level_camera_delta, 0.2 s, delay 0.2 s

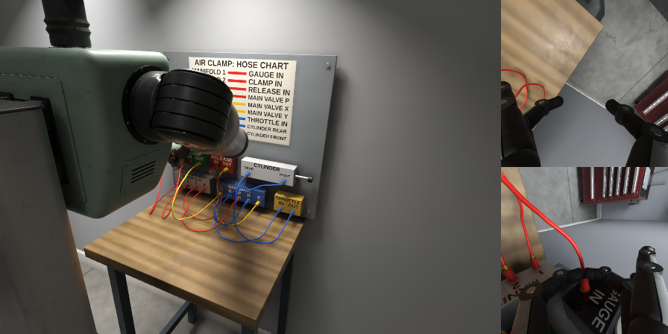R -352 434 1140, -65 66 38, -62 -74 26, 0, tips 0 -11 129, 23 87 141, 0 6 132, -23 80 144. L -516 451 890, 0 100 0, -99 0 -12, 62, tips 0 41 138, 23 -103 129, 0 -39 140, -23 -103 129. Base. Camera 604, 1 37 93, 100 -3 0

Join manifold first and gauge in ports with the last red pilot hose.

R501500500500501500519t500491500i500514489m500511499r500521486 L500500500500500500499t500499500i500500500m500500500r500501500 B500500500
